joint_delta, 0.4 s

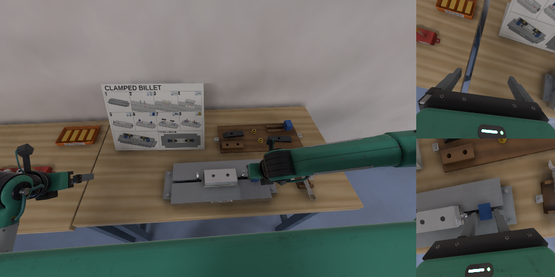R joints 73 54 -110 135 -142 75 93, 416 -211 935, 34 0 -94, -1 -100 0, 41. L joints -19 34 23 137 -143 91 13, 410 430 1003, 51 3 -86, 6 -100 0, 110. Torso joints 759. Base. Head -4 52. Camera 128 -5 1543, 61 -4 -79, -7 -100 0

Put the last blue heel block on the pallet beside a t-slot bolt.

R560568512498552467423500 L499499499499499499500500 T501 B500500500 E501500
